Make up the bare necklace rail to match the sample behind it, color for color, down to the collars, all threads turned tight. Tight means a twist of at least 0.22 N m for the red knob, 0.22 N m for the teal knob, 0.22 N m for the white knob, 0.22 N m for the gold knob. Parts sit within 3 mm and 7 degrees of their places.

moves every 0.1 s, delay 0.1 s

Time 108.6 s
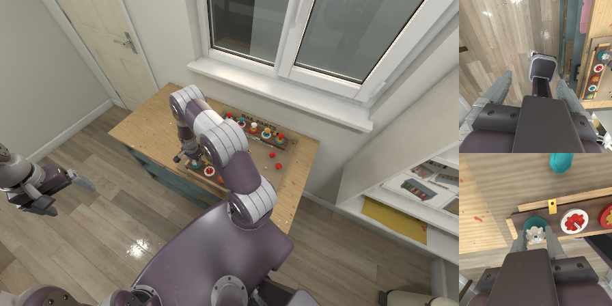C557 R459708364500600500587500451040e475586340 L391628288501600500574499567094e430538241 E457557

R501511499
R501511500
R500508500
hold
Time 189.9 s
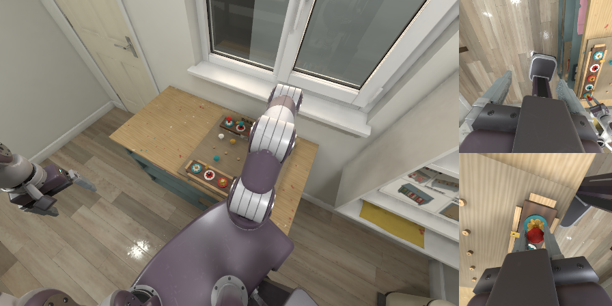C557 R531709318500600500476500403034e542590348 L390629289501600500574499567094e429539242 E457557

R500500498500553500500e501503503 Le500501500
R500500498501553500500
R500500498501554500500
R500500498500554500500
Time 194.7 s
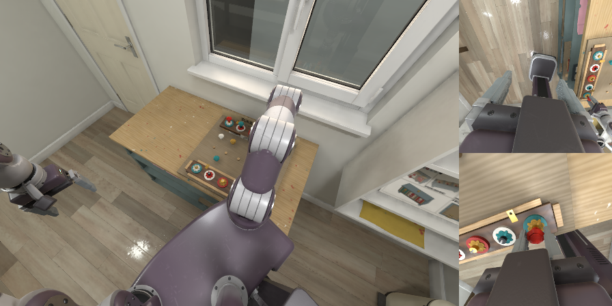C557 R531710318500600500564500423034e543591348 L390629289501600500574499567094e429539242 E457557

R500499498500558500500
R500499498500558500500
R500499498501558500500
R500499498501558499500
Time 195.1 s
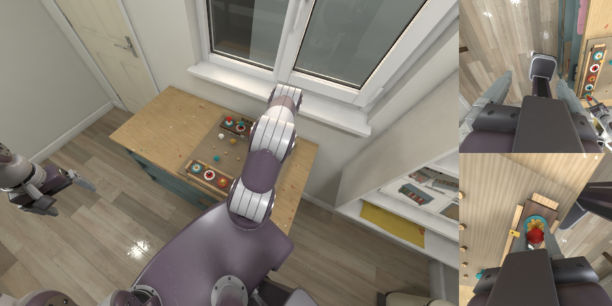C557 R531710318500600500486500401034e543590348 L390629289501600500574499567094e429539242 E457557

R500499498500558499500
R500499498501557500500
R500499498501557500500
R500499498501557500500
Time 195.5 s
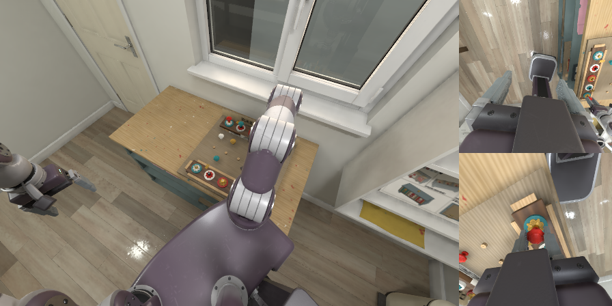C557 R531710318499600500417500445034e543590347 L390629288501600500574500567094e429539242 E457557

R500499498500557499500e499502504 Le500501500
R500499498500554499500
R500499498500535499500
hold
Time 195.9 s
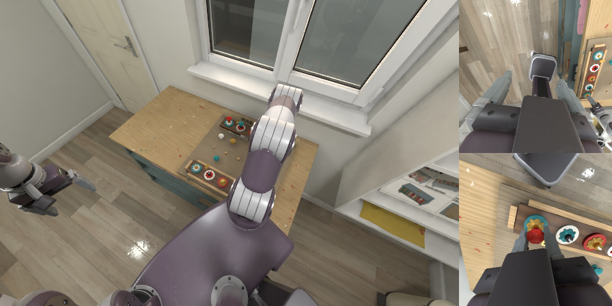C557 R531709318499600500401499512034e543591348 L390629288501600500574500567094e429539242 E457557

R500499498500502499500
hold
hold
R500499498500476499510
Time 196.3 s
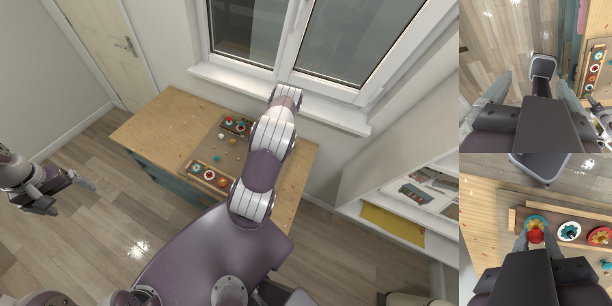C557 R531709318500600500401500514034e543591348 L390629288501600500574500567094e429539242 E457557

R500499498500453499509
R500499499500443500500
R500499499499443500500
R500499499499443500500
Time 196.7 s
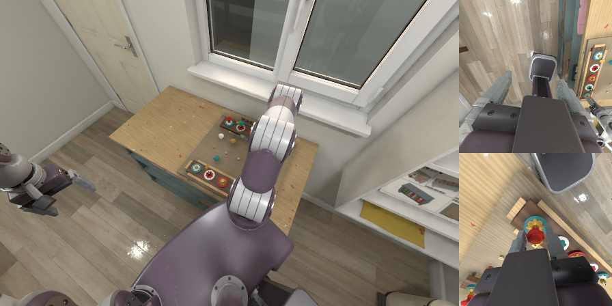C557 R531709318500600500417500444043e543590348 L390629289501600500574499567094e429539242 E457557

R500499500500442500500
R500499500500443500500
R500499499500443500500
R500500499500442500500
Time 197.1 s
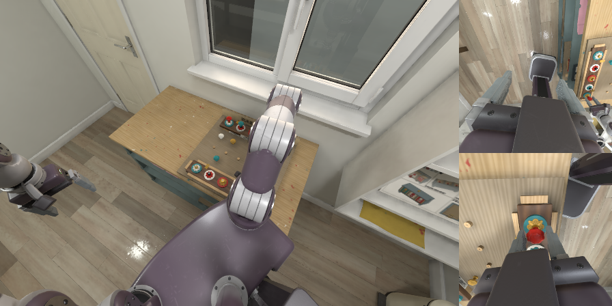C557 R531709318500600500486500401043e542590348 L390629289501600500574499567094e429539242 E457557

R500500499500442500500
R500499499500442500500
R500499499499443500500
R500499499499443500500
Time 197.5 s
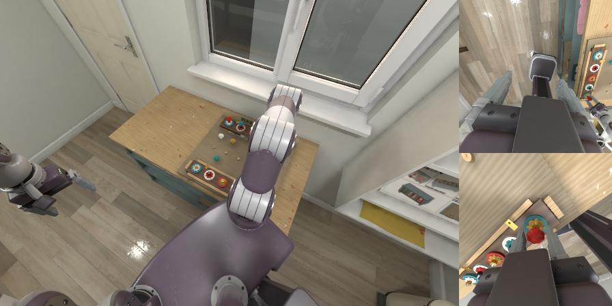C557 R531709318500600500565500424043e543590348 L390629289501600500574499567094e429539242 E457557

R500499499500443500500e501501502
R500499499500443500500
R500500499500442500500
R500500499500443500500
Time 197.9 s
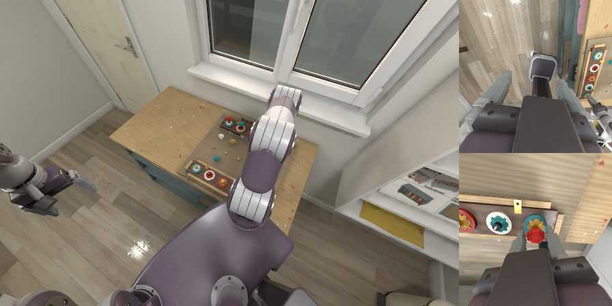C557 R531710318500600500600500497043e543591348 L390630289501600500574499567094e429539242 E457557

R500499499500443499500
R500499499500442499500
R500499499499443500500
R500499499499443500500
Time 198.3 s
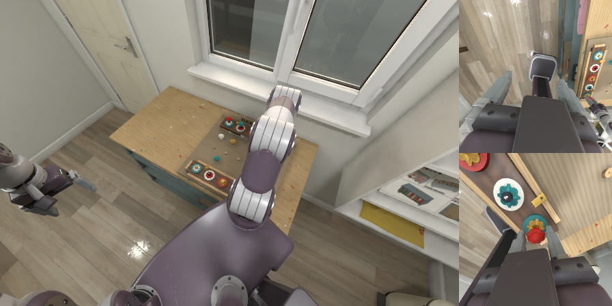C557 R531710318500600500569500572043e543591348 L390630289501600500574499567094e429539242 E457557

R500499499500443500500
R500499499500443500500
R500499499500450500486
R500499499500489500500e500502503 Le500501500
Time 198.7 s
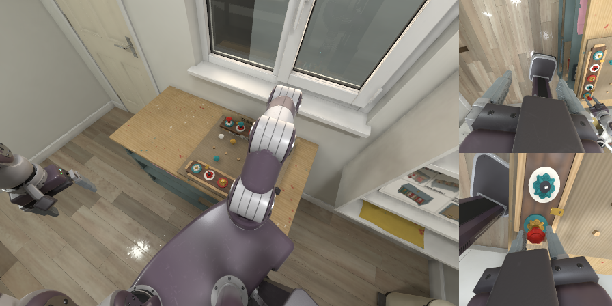C557 R531710318500600500497500600043e543591348 L390629289501600500574499567094e429539242 E457557

R500500499500531500500
R500500498500553500500
R500500498501558500500
R500500498500559500494
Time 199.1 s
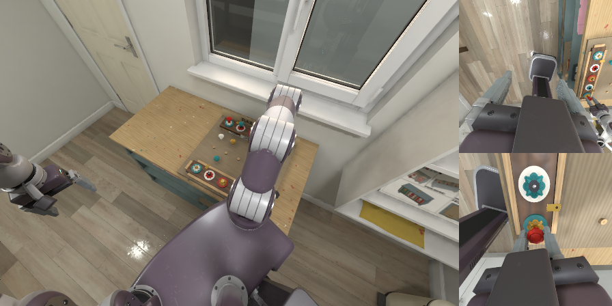C557 R531710318500600500554500584034e543591348 L390629289501600500574499567094e429539242 E457557

R500500498500558500500
R500500498500558500500
R500500498500558500500
R500500498500559500500
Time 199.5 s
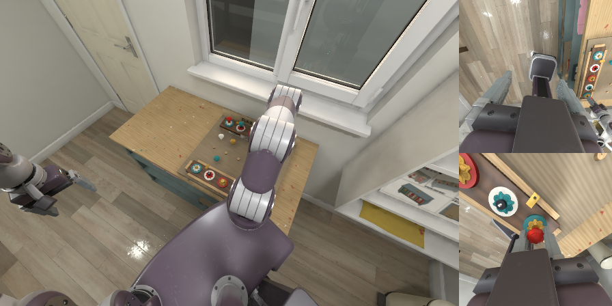C557 R531710318500600500599500517034e543591348 L390629289501600500574500567094e429539242 E457557

R500500498500559500500
R500500498500557500500
R500500498500558500500e500503503 Le500501500
R500500498500558500500
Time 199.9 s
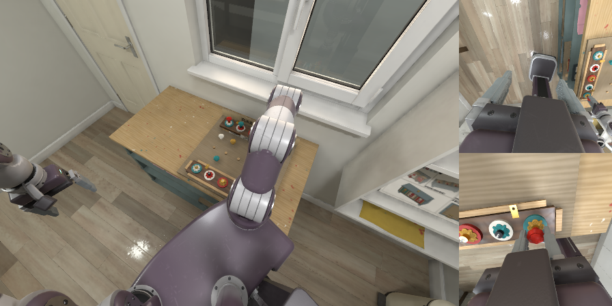C557 R531710318500600500585500447034e543590347 L390629289501600500574499567094e429539242 E457557

R500500498501558500500
R499500498501558500500
R499500498500559500500
R499500498500558500500
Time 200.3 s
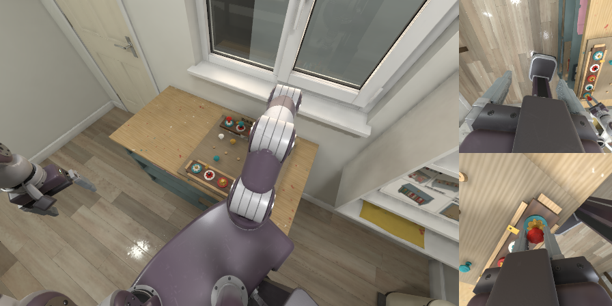C557 R531710318500600500506500400034e542591348 L390629289501600500574500567094e429539242 E457557

R499500498501558500500
R499500498501557500500
R500499498501558500500
R500499498500558500500e501502503 Le500501500
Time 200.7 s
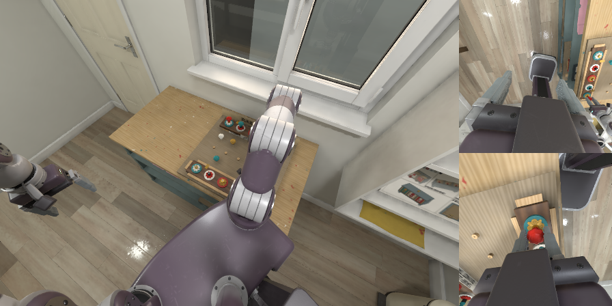C557 R531710318500600500430500429034e543590347 L390629288501600500574500567094e429539242 E457557

R500499498500558500500
R500499498500557500500
R500499498501553500500
R500499498500535499500
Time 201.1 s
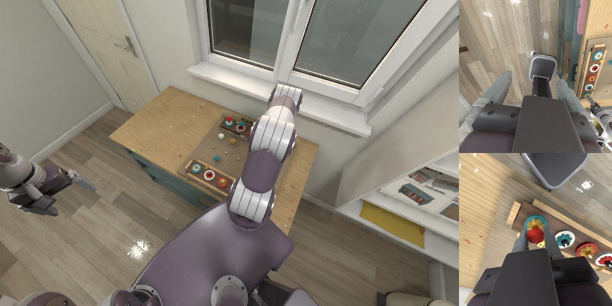C557 R531710318500600500400500502034e543591348 L390629288501600500574500567094e429539242 E457557

hold
hold
hold
R500499498500477500510
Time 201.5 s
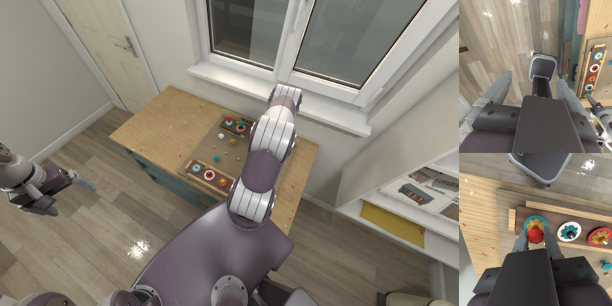C557 R531710318500600500401500514034e543591348 L390629288501600500574500567094e429539242 E457557

R500499498500454500509
R500499499500442500500
R500500500500442499500
R500500500500443500500
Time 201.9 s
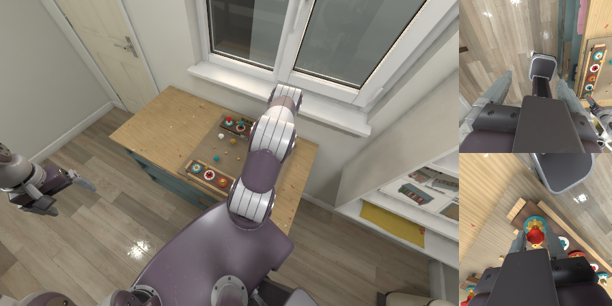C557 R531710318500600500417500444043e543591348 L390629289501600500574499567094e429539242 E457557

R500499499500442500500
R500499499500442500500
R500499499500443500500
R500499499499443500500
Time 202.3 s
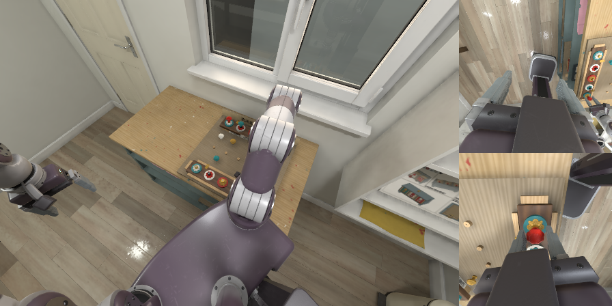C557 R531710318500600500487500401043e543591348 L390629289501600500574499567094e429539242 E457557

R500499499499443500500
R500500499500442500500
R500500499500443500500e502502503 Le500501500
R500499499500443500500
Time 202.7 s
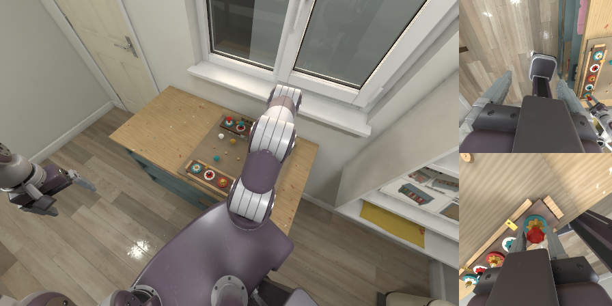C557 R531710318500600500564500424043e543591348 L390629289501600500574499567094e429539242 E457557

R500499499499442500500
R500499499499442500500
R500499499500442500500
R500499499500443500500
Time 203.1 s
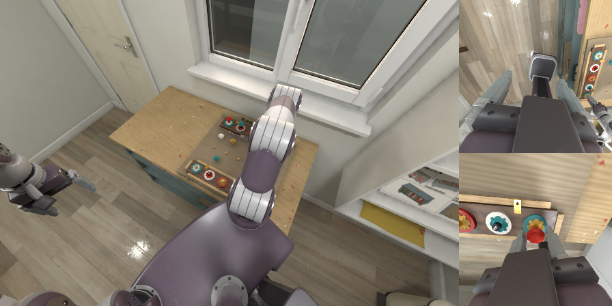C557 R531710318500600500600500497043e543591348 L390629289501600500574499567094e429539242 E457557

R500500499500443500500
R500500499500442500500
R500499499500443499500
R500499499500443499500
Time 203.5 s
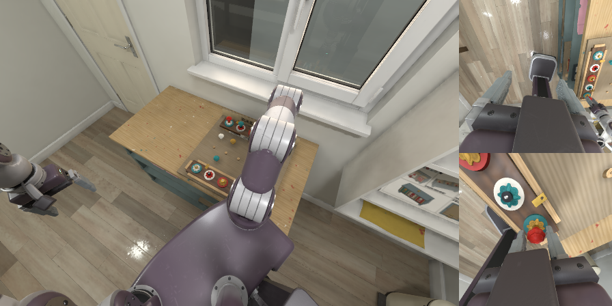C557 R531710318500600500569500572043e543591348 L390629289501600500574499567094e429539242 E457557

R500499499500443500500
R500499499499443500500
R500499499500450500486
R500499499500489500500
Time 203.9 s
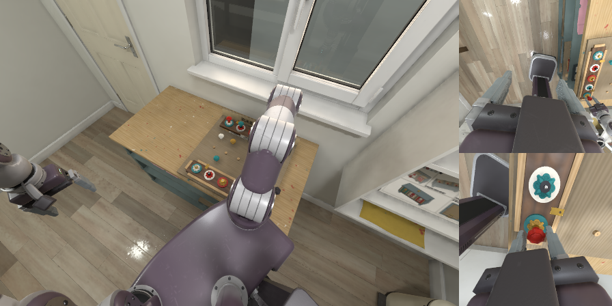C557 R531710318500600500497500600034e543590348 L390629289501600500574499567094e429539242 E457557

R499500498500531500500e500501502
R499500498500553500500
R499500498500558500495
R500500498500558500500
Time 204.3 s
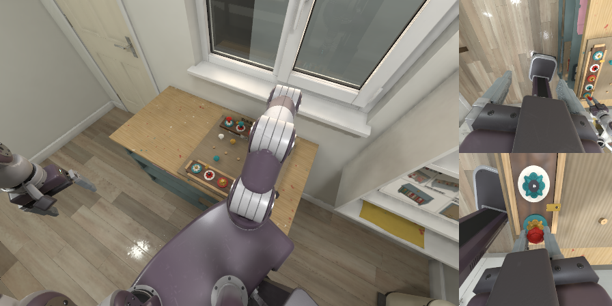C557 R530710318500600500554500584034e542591348 L390629289501600500574500567094e429539242 E457557

R500500498500558500500
R500500498500558500500e500502503 Le500501500
R500500498501558500500
R500500498501557500500
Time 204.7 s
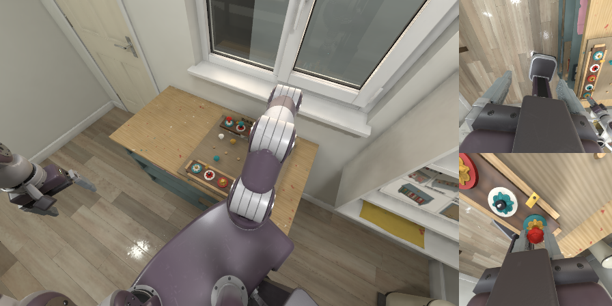C557 R531710318500600500599500516034e543591348 L390629288501600500574499567094e429539242 E457557

R500500498500557500500
R500500498500557500500
R500499498500557500500
R500499498500558500500
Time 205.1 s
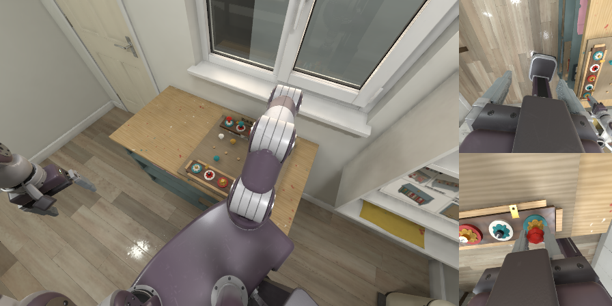C557 R531710318500600500578500437034e543591348 L390629289501600500574499567094e429539242 E457557

R500500498500557500500
R500499498500557500500
R500499498500558500500e500502503 Le500501500
R500499498500558500500
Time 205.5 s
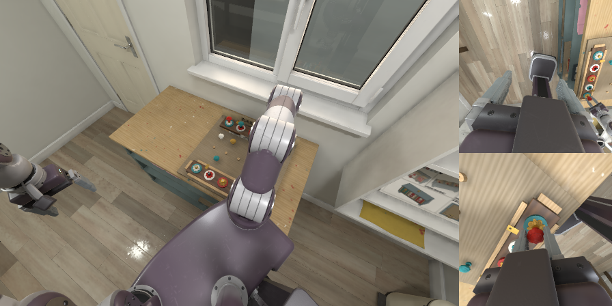C557 R531710318500600500506500400034e543591348 L390629289501600500574499567094e429539242 E457557

R500499498501558500500
R500499498501558500500
R500499498500557499500
R500499498500557499500
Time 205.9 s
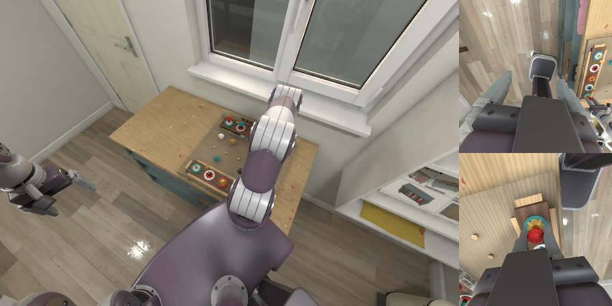C557 R531710318500600500430500428034e543591348 L390629288501600500574500567094e429539242 E457557

R500499498501558500500
R500499498501557500500
R500499498500555499500
R500499498500534499500
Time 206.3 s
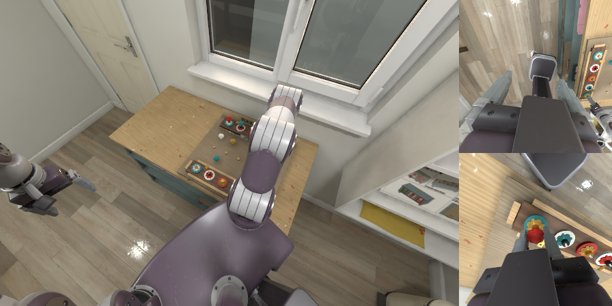C557 R531710318499600500400500493034e543591347 L390629288501600500574500567094e429539242 E457557

hold
R500499498500502500500
hold
hold
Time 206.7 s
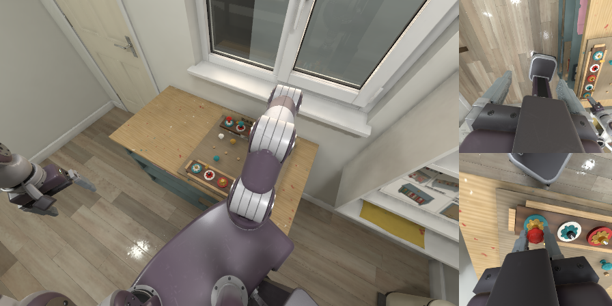C557 R531710318500600500401500514034e543591347 L390629288501600500574499567094e429539242 E457557

R500499498500477500510
R500499498500453500500
R500499499500442500500e499502504 Le500501500
R500500499500443500500
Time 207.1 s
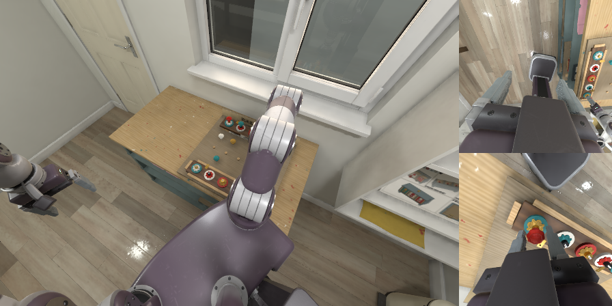C557 R531710318500600500408500462044e543591348 L390629289501600500574499567094e429539242 E457557

R500500499500443500500
R500500500500443500500
R500499500500443500500
R500499499499443500500
